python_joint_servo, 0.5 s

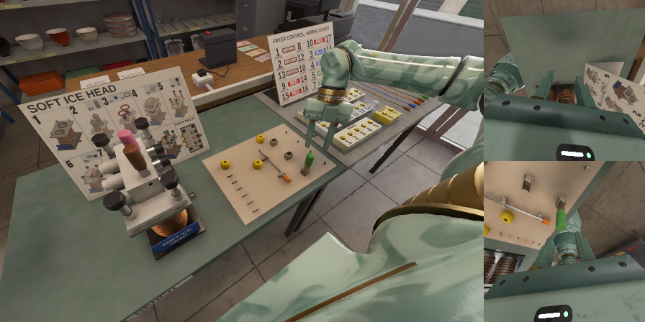R joints 105 86 -102 105 -110 116 24, 351 -432 144, -27 27 -92, -70 -72 0, 40. L joints 127 43 -113 86 -104 108 78, 538 275 271, -1 -1 -100, 96 -27 -1, 41. Torso joints 295. Base. Camera 148 -42 521, 54 -35 -76, -54 -84 0
right.servo_j([1.832, 1.503, -1.780, 1.826, -1.914, 2.019, 0.417])
right.gripper.move(0.040)
left.servo_j([2.220, 0.757, -1.965, 1.507, -1.811, 1.889, 1.370])
left.gripper.move(0.041)
torso.move(0.295)
base.move(0.000, 0.000, 0.000)

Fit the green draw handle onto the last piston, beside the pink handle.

right.servo_j([1.751, 1.482, -1.807, 1.805, -1.869, 1.875, 0.460])
left.servo_j([2.220, 0.758, -1.965, 1.508, -1.811, 1.889, 1.370])
